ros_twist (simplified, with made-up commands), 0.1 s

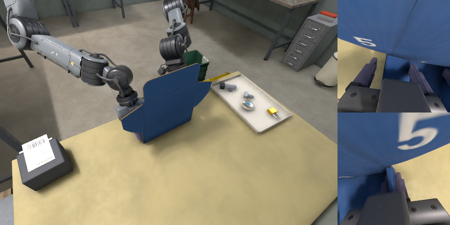R 639 -100 27, 52 2 -85, 3 -100 0, 12. L 632 87 73, 51 0 -86, 2 -100 1, 78. Base. Camera 974 -210 555, -54 36 -76, 52 86 4

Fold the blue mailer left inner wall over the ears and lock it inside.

right_twist: {linear: {x: 0.000, y: 0.000, z: 0.000}, angular: {x: 0.00, y: 0.00, z: 0.00}}
right_gripper: {position: 0.003}
left_twist: {linear: {x: 0.008, y: 0.009, z: -0.047}, angular: {x: 0.05, y: -0.09, z: 0.00}}
left_gripper: {position: 0.039}
cmd_vel: {linear: {x: 0.000, y: 0.000}, angular: {z: 0.00}}
